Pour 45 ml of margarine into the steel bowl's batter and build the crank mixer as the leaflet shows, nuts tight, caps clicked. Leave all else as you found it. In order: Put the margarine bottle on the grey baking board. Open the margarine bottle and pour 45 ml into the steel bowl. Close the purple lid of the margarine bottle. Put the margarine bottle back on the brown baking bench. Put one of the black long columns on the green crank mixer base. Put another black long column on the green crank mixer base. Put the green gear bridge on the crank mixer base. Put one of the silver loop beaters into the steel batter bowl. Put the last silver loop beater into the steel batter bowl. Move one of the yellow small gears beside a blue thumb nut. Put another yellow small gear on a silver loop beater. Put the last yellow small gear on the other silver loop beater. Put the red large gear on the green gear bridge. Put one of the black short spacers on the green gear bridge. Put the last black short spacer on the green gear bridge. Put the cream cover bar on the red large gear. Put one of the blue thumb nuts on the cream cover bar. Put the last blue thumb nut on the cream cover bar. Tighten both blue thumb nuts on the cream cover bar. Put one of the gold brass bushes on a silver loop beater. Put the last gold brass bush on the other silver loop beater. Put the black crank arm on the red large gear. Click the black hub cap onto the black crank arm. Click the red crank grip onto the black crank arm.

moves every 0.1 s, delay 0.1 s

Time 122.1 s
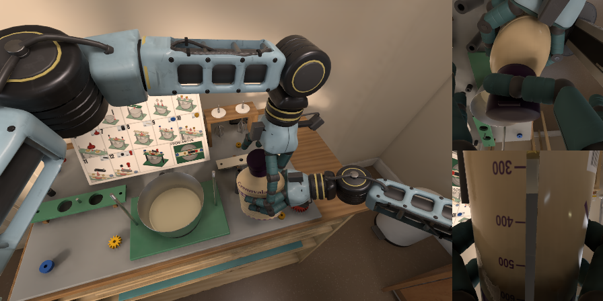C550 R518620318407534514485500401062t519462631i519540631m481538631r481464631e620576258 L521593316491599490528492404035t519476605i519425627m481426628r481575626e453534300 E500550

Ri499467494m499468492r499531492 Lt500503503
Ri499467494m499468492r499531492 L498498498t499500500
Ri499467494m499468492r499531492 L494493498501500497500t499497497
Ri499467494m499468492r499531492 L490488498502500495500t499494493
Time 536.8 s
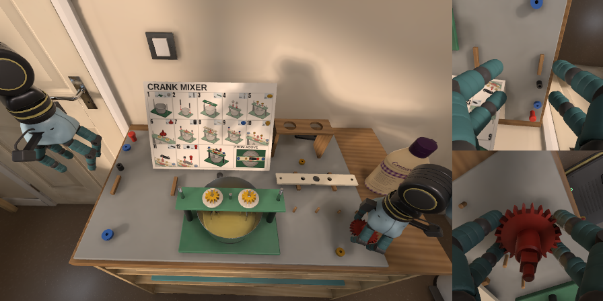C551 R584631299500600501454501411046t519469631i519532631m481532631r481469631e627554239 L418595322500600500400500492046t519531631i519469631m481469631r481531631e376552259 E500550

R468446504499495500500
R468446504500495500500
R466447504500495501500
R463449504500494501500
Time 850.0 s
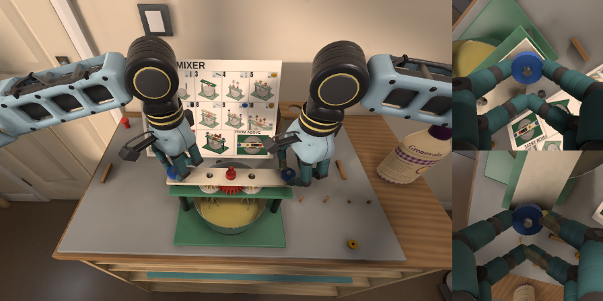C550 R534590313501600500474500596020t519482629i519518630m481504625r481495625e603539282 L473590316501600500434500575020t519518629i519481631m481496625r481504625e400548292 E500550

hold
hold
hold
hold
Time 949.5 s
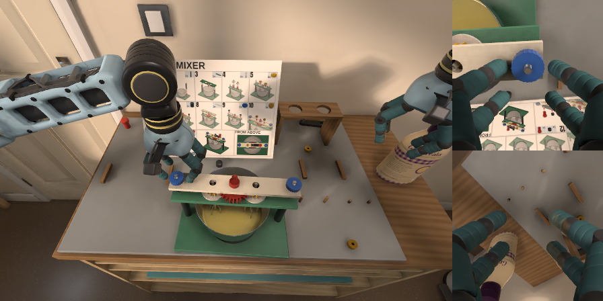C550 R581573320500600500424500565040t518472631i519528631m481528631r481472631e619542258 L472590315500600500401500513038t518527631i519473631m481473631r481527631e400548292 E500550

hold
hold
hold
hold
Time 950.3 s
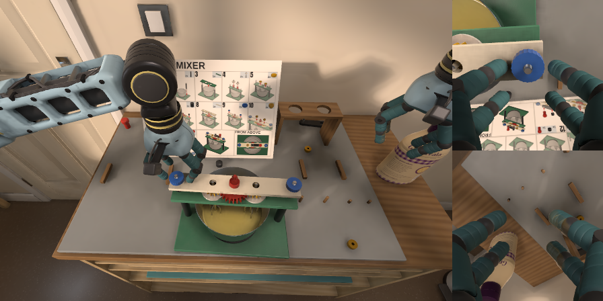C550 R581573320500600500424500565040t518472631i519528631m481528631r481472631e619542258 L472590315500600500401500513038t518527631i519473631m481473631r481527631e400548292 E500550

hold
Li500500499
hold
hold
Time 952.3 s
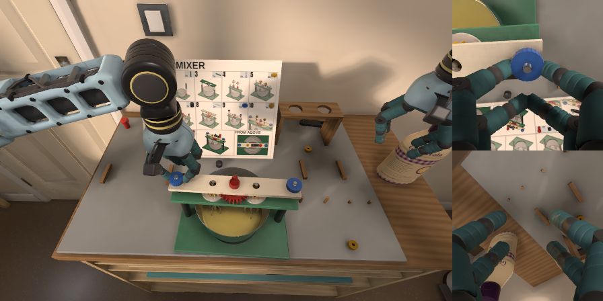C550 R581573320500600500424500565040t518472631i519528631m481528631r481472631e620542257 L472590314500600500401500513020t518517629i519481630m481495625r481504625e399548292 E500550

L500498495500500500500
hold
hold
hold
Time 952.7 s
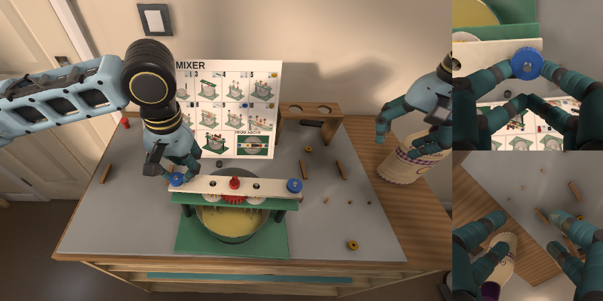C550 R581573319500600500424500565040t518472631i519528631m481528631r481472631e620542256 L472590314500600501401500513019t518517629i519481630m481496625r481504625e399547291 E500550

hold
hold
hold
hold
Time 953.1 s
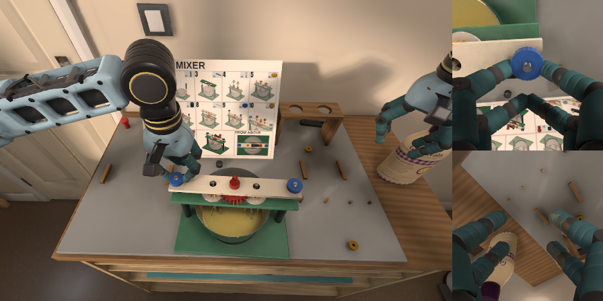C550 R581573319500600500424500565040t518472631i519528631m481528631r481472631e620542256 L472590314500600501401500513019t518517629i519481630m481496625r481504625e399547291 E500550

hold
hold
hold
hold
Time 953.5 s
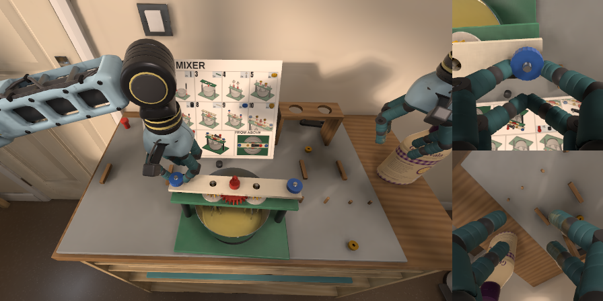C550 R581573319500600500424500565040t518472631i519528631m481528631r481472631e620542256 L472590314500600501401500513019t518517629i519481630m481496625r481504625e399547291 E500550

hold
hold
hold
hold
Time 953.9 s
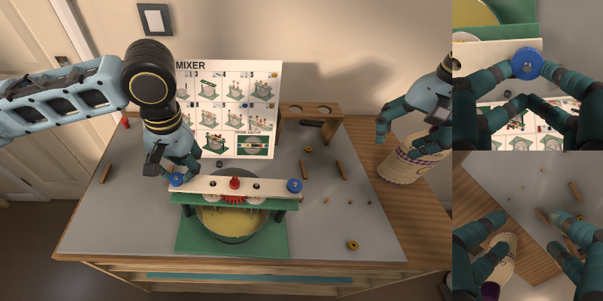C550 R581573319500600500424500565040t518472631i519528631m481528631r481472631e620542256 L472590314500600501401500513019t518517629i519481630m481496625r481504625e399547291 E500550

hold
hold
hold
hold
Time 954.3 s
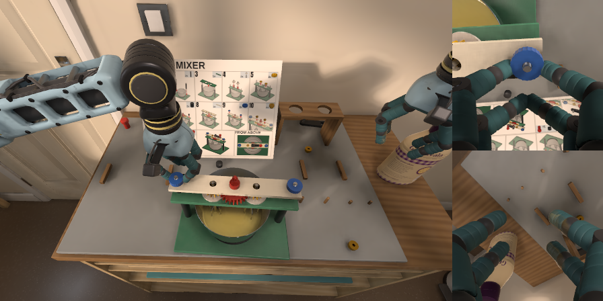C550 R581573319500600500424500565040t518472631i519528631m481528631r481472631e620542256 L472590314500600501401500513019t518517629i519481630m481496625r481504625e399547291 E500550

Lt501461474i500552448m500537462
hold
hold
hold
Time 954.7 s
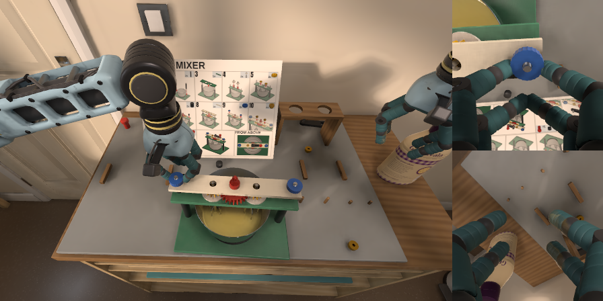C550 R581573319500600500424500565040t518472631i519528631m481528631r481472631e620542256 L472590314500600501401500513019t519517629i519482630m481496625r481504625e399547291 E500550

hold
hold
hold
hold
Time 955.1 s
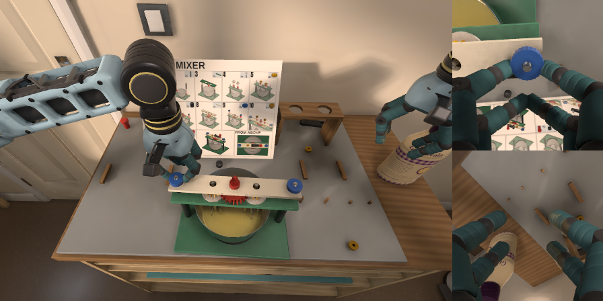C550 R581573319500600500424500565040t518472631i519528631m481528631r481472631e620542256 L472590314500600501401500514019t519517629i519482630m481496625r481504625e399547291 E500550

hold
hold
hold
hold
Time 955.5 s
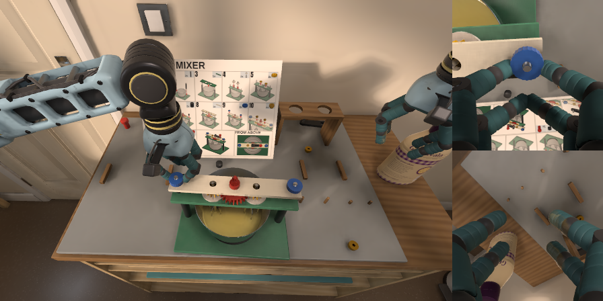C550 R581573319500600500424500565040t518472631i519528631m481528631r481472631e620542256 L472590314500600501401500514019t519517629i519482630m481496625r481504625e399547291 E500550

hold
hold
hold
hold
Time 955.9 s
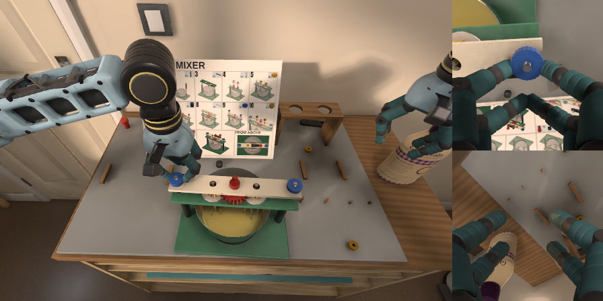C550 R581573319500600500424500565040t518472631i519528631m481528631r481472631e620542256 L472590314500600501401500514019t519517629i519482630m481496625r481504625e399547291 E500550

hold
hold
hold
hold
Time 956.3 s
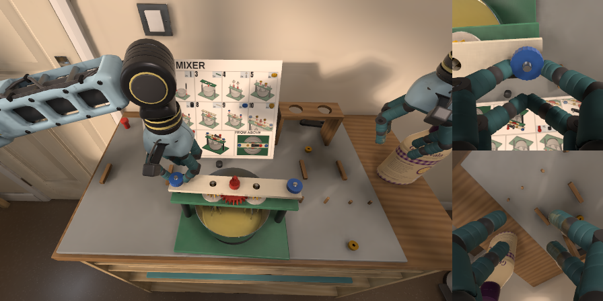C550 R581573319500600500424500565040t518472631i519528631m481528631r481472631e620542256 L472590314500600501401500514019t519517629i519482630m481496625r481504625e399547291 E500550

hold
hold
hold
hold
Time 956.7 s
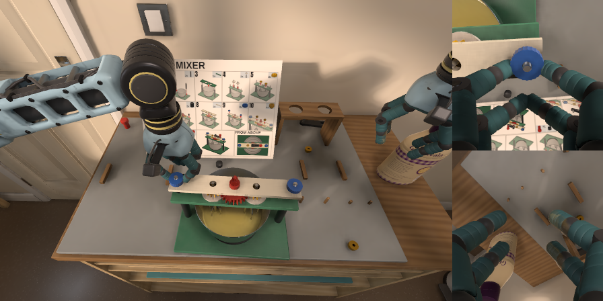C550 R581573319500600500424500565040t518472631i519528631m481528631r481472631e620542256 L472590314500600501401500514019t519517629i519482630m481496625r481504625e399547291 E500550

hold
hold
Lt500462475i500552447
hold
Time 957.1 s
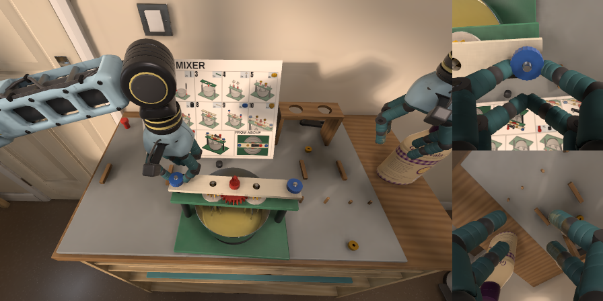C550 R581573319500600500424500565040t518472631i519528631m481528631r481472631e620542256 L472590314500600501401500514019t519517629i519482630m481496625r481504625e399547291 E500550

hold
hold
hold
hold
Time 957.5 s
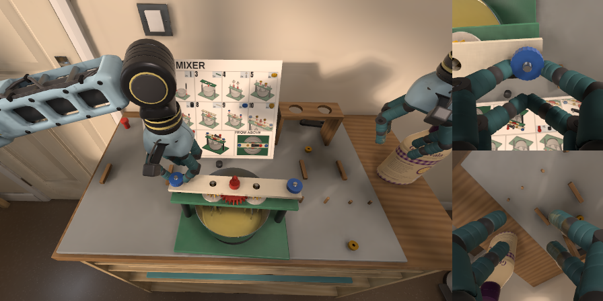C550 R581573319500600500424500565040t518472631i519528631m481528631r481472631e620542256 L472590314500600501401500513019t518517629i519482630m481496625r481504625e399547291 E500550

hold
hold
hold
hold
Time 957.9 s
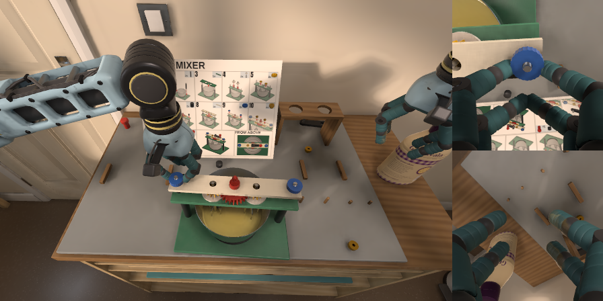C550 R581573319500600500424500565040t518472631i519528631m481528631r481472631e620542256 L472590314500600501401500513019t518517629i519482630m481496625r481504625e399547291 E500550

hold
hold
hold
hold
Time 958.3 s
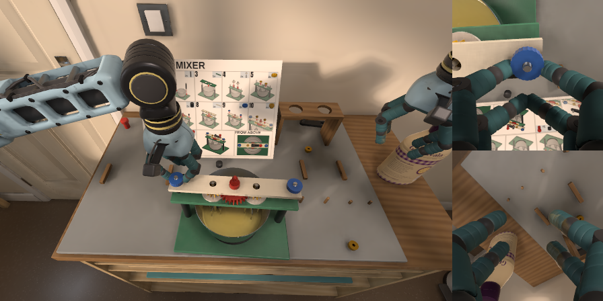C550 R581573319500600500424500565040t518472631i519528631m481528631r481472631e620542256 L472590314500600501401500513019t518517629i519482630m481496625r481504625e399547291 E500550

hold
hold
L499499497500500500500
hold
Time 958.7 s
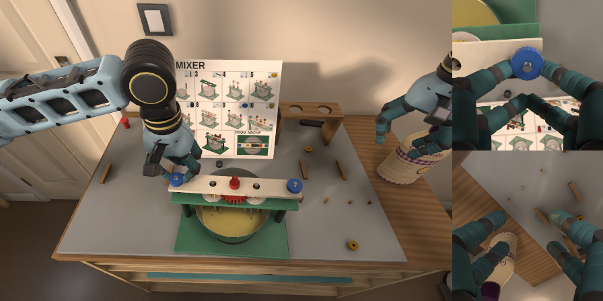C550 R581573319500600500424500565040t518472631i519528631m481528631r481472631e620542256 L472590314500600501401500513019t518517629i519482630m481496625r481504625e399547291 E500550

hold
hold
hold
L499499498500500500500
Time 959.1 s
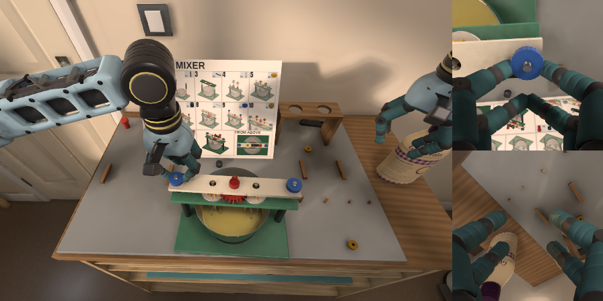C550 R581573319500600500424500565040t518472631i519528631m481528631r481472631e619542257 L472590315500600501401500513019t518517629i519482630m481496625r481504625e399548291 E500550

Lm500536462r500464463
Lt500462476i500552447
Lr500465463
Lt500464478i500551451m500533465r500467465
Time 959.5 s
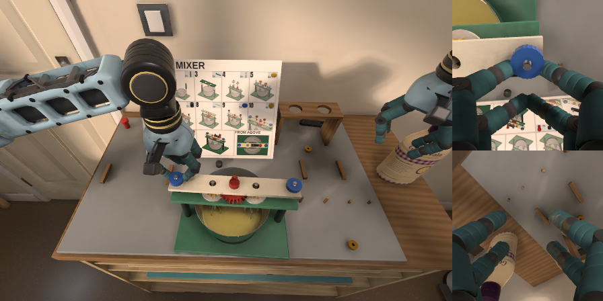C550 R581573319500600500424500565040t518472631i519528631m481528631r481472631e619542257 L472590315500600501401500513018t518516629i519482630m481496625r481504625e399548291 E500550

Lt501481492i500532482m500517486r500483486
Lt501501500i500499500m500496500r500504500
Lt500503500i500498500m500493501r500507501
Lt500504500i500496500m500491501r500509501
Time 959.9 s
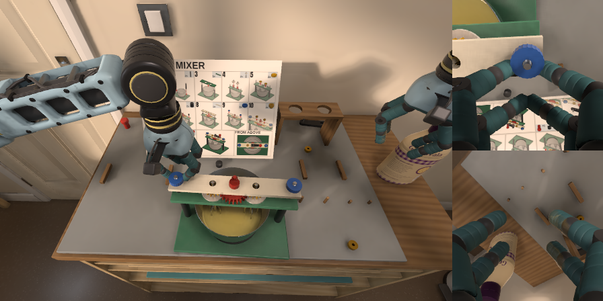C550 R581573319500600500424500565040t518472631i519528631m481528631r481472631e619542257 L472590315500600501401500513023t518519630i519480631m481492625r481508625e399548291 E500550

Lt500506500i500494500m500486503r500514503
Lt501508501i500494500m500486504r500514504
Lt500505501m500488504r500512504
Lt500502501i500499500m500492503r500508503
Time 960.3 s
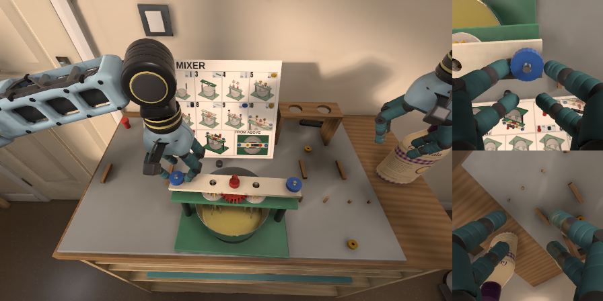C550 R581573320500600500424500565040t518472631i519528631m481528631r481472631e619542258 L472590315500600501401500513035t519526630i519474631m481479628r481521628e399548292 E500550

Lm500495502r500505502
L499500499
Lm500499501r500501501
hold
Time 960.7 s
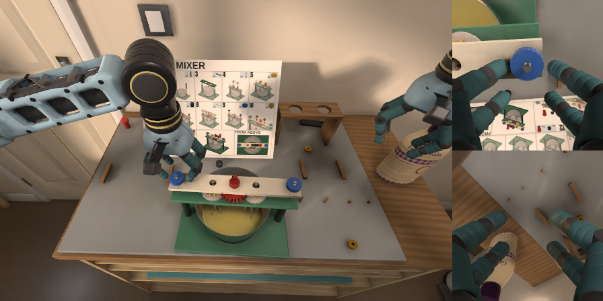C550 R581573320500600500424500565040t518472631i519528631m481528631r481472631e619542258 L472590315500600501401500513037t518526631i519474631m481473630r481527630e399548292 E500550

hold
hold
Li500500501m500501500r500499500
hold
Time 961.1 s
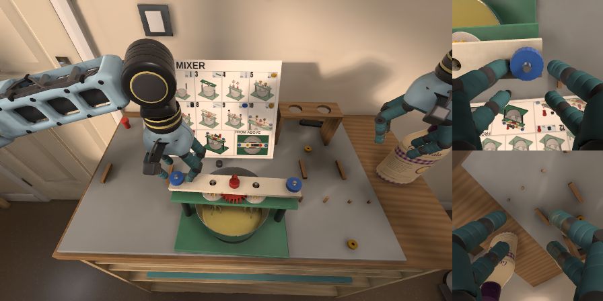C550 R581573320500600500424500565040t518472631i519528631m481528631r481472631e619542258 L472590315500600501401500513036t518526631i519474631m481473631r481527631e399548292 E500550

hold
hold
hold
hold
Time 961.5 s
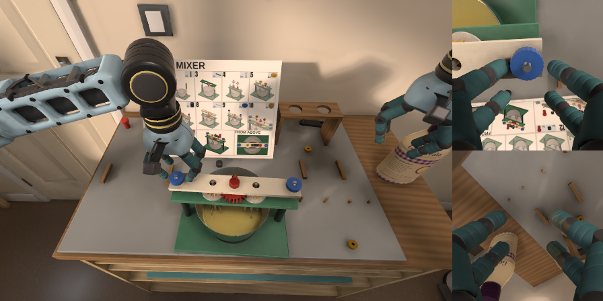C550 R581573320500600500424500565040t518472631i519528631m481528631r481472631e619542258 L472590315500600501401500513036t518526631i519474631m481474631r481526631e399548292 E500550

hold
hold
hold
hold
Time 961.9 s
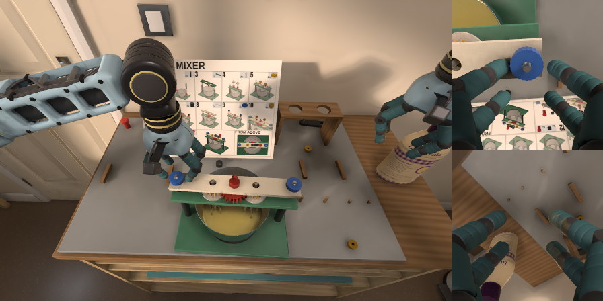C550 R581573320500600500424500565040t518472631i519528631m481528631r481472631e619542258 L472590315500600501401500513036t518526631i519474631m481474631r481526631e399548292 E500550

hold
hold
hold
hold
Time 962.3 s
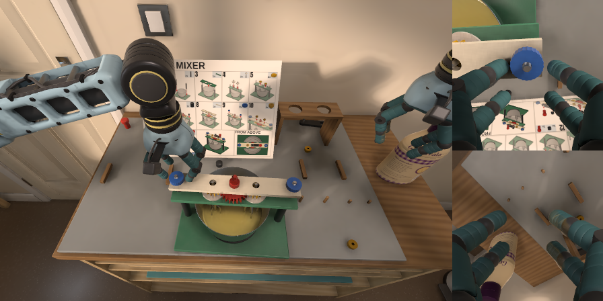C550 R581573320500600500424500565040t518472631i519528631m481528631r481472631e619542258 L472590315500600501401500513036t518526631i519474631m481474631r481526631e399548292 E500550

hold
hold
hold
hold
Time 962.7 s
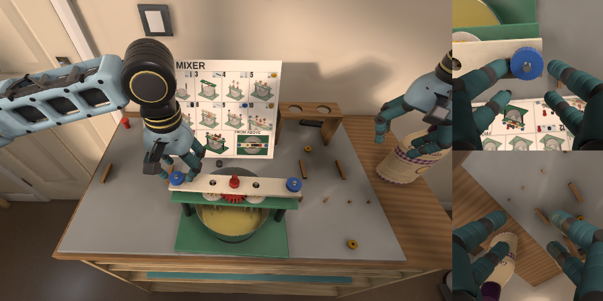C550 R581573320500600500424500565040t518472631i519528631m481528631r481472631e619542258 L472590315500600501401500513036t518526631i519474631m481474631r481526631e399548292 E500550

Li500500499
hold
hold
hold
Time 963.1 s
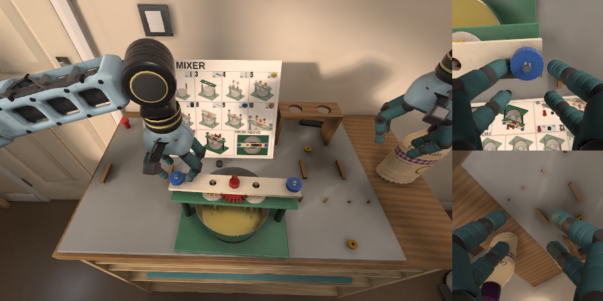C550 R581573320500600500424500565040t518472631i519528631m481528631r481472631e619542258 L472590315500600501401500513036t518526631i519474630m481474631r481526631e399548292 E500550

hold
Li500500501
hold
hold
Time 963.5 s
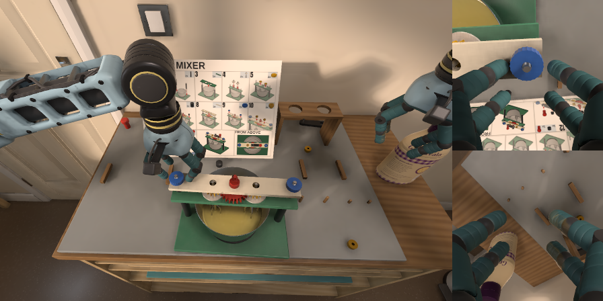C550 R581573320500600500424500565040t518472631i519528631m481528631r481472631e619542258 L472590315500600501401500513036t518526631i519474631m481474631r481526631e399548292 E500550

hold
hold
hold
hold
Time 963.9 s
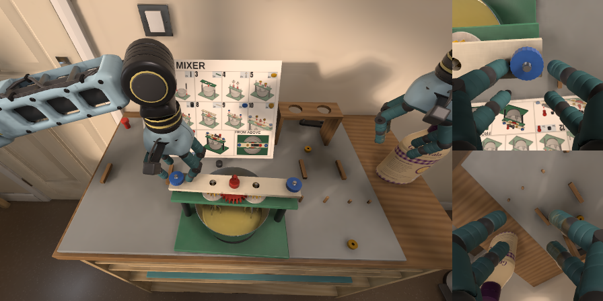C550 R581573320500600500424500565040t518472631i519528631m481528631r481472631e619542258 L472590315500600501401500513036t518526631i519474631m481474631r481526631e399548292 E500550

hold
hold
hold
hold
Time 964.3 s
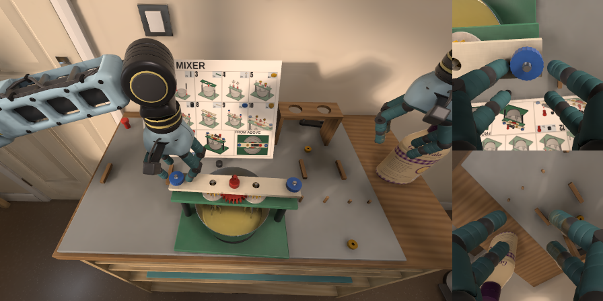C550 R581573320500600500424500565040t518472631i519528631m481528631r481472631e619542258 L472590315500600501401500513036t518526631i519474631m481474631r481526631e399548292 E500550

hold
hold
Li500499500
hold
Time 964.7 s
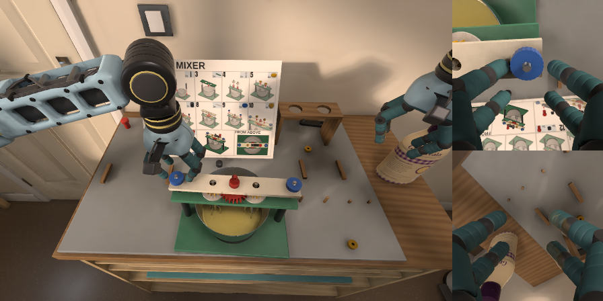C550 R581573320500600500424500565040t518472631i519528631m481528631r481472631e619542258 L472590315500600501401500513036t518526631i519474631m481474631r481526631e399548292 E500550

hold
hold
hold
hold
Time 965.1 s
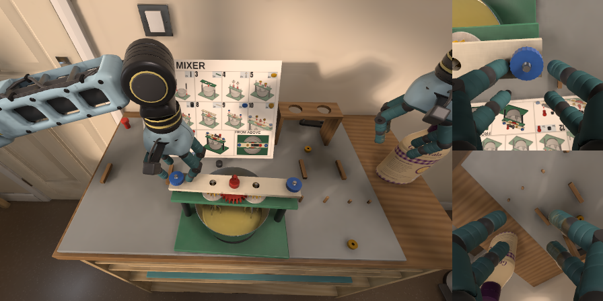C550 R581573320500600500424500565040t518472631i519528631m481528631r481472631e619542258 L472590315500600501401500513036t518526631i519474631m481474631r481526631e399548292 E500550

hold
hold
hold
hold
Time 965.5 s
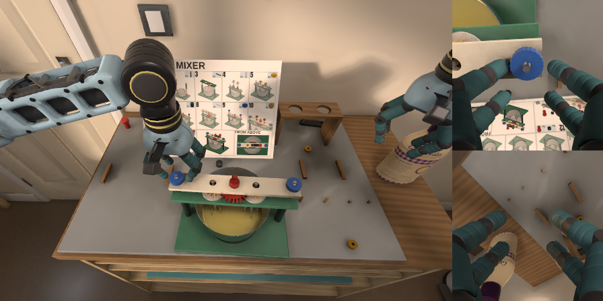C550 R581573320500600500424500565040t518472631i519528631m481528631r481472631e619542258 L472590315500600501401500513036t518526631i519474631m481474631r481526631e399548292 E500550

hold
hold
hold
hold
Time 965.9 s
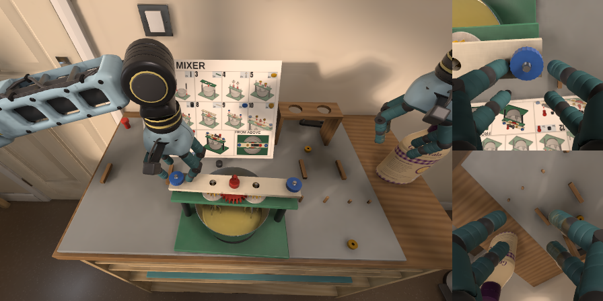C550 R581573320500600500424500565040t518472631i519528631m481528631r481472631e619542258 L472590315500600501401500513036t518526631i519474631m481474631r481526631e399548292 E500550

hold
hold
hold
hold
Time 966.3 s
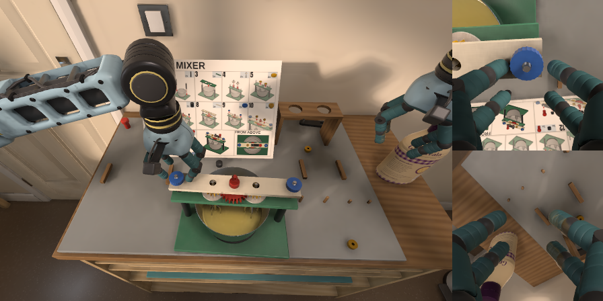C550 R581573320500600500424500565040t518472631i519528631m481528631r481472631e619542258 L472590315500600501401500513036t518526631i519474631m481474631r481526631e399548292 E500550

hold
hold
hold
hold
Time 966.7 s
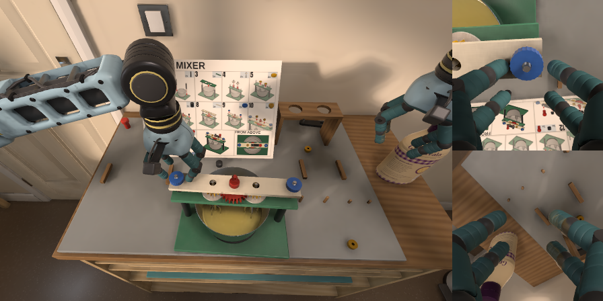C550 R581573320500600500424500565040t518472631i519528631m481528631r481472631e619542258 L472590315500600501401500513036t518526631i519474631m481474631r481526631e399548292 E500550

hold
hold
hold
hold
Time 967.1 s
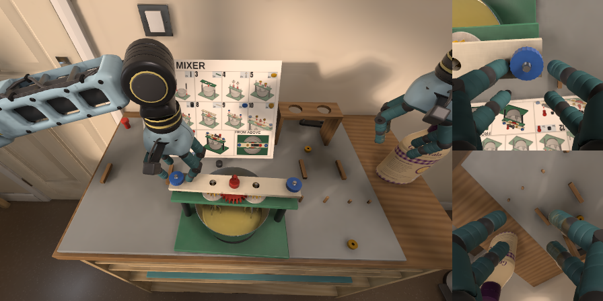C550 R581573320500600500424500565040t518472631i519528631m481528631r481472631e619542258 L472590315500600501401500513036t518526631i519474631m481474631r481526631e399548292 E500550

hold
hold
hold
hold
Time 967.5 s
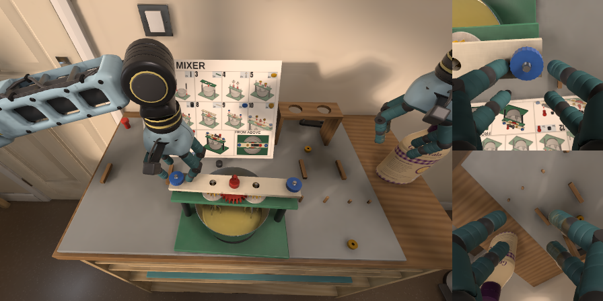C550 R581573320500600500424500565040t518472631i519528631m481528631r481472631e619542258 L472590315500600501401500513036t518526631i519474631m481474631r481526631e399548292 E500550

Li500499501
hold
hold
hold
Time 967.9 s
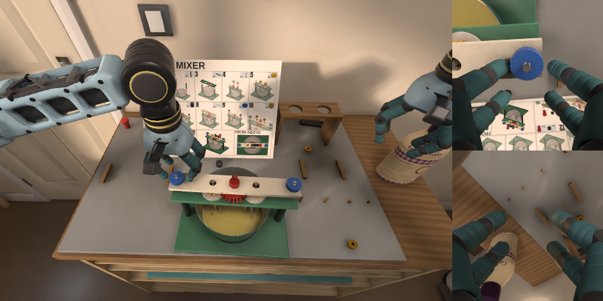C550 R581573320500600500424500565040t518472631i519528631m481528631r481472631e619542258 L472590315500600501401500513036t518526631i519474631m481474631r481526631e399548292 E500550

hold
hold
hold
Li500498500
